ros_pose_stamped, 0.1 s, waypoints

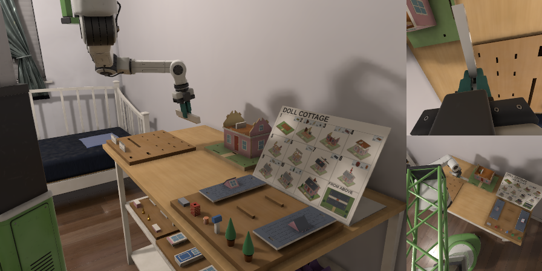R 757 -87 982, 13 -8 -99, -83 53 -15, 14. Base. Camera -511 -815 1314, 85 43 -29, 44 -90 -3
pose: {position: {x: 0.7566, y: -0.0875, z: 0.9815}, orientation: {x: -0.480, y: 0.874, z: -0.068, w: 0.036}}
gripper: {position: 0.0136}
base: {forward: 0.0000, left: 0.0000, turn_left: 0.000}

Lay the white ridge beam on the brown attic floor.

pose: {position: {x: 0.7712, y: -0.1837, z: 1.0116}, orientation: {x: -0.479, y: 0.873, z: -0.079, w: 0.044}}
gripper: {position: 0.0002}
base: {forward: 0.0002, left: 0.0002, turn_left: 0.000}
